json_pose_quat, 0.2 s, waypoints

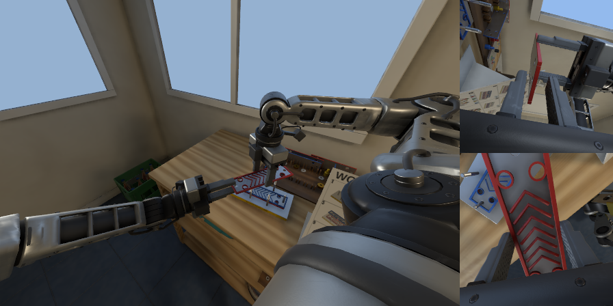R 292 -357 997, 0 0 -100, -95 32 0, 57. L 327 -260 990, -32 -95 1, 0 1 100, 25. Base. Camera 105 -58 1327, 60 -54 -59, -67 -75 0
{"right": {"position": [0.292, -0.357, 0.997], "rotation": [0.002, -0.585, 0.811, 0.001], "gripper": 0.057}, "left": {"position": [0.327, -0.260, 0.990], "rotation": [0.701, 0.695, -0.114, -0.113], "gripper": 0.025}, "base": [0.000, 0.000, 0.000]}

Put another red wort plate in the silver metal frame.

{"right": {"position": [0.296, -0.382, 0.982], "rotation": [0.002, -0.520, 0.854, 0.001], "gripper": 0.047}, "left": {"position": [0.336, -0.233, 0.993], "rotation": [0.700, 0.695, -0.118, -0.111]}, "base": [0.000, 0.000, -0.001]}
